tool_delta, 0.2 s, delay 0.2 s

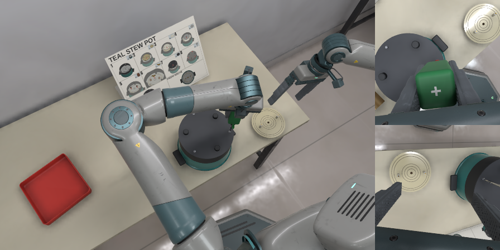R 361 960 556, -32 94 -12, -88 -34 -33, 128. L 165 944 481, 2 98 21, 100 -1 -7, 42. Base. Camera 1227, 0 91 42, 100 0 0

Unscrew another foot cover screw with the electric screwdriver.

R499500500 L502500489500499500490 B500500500
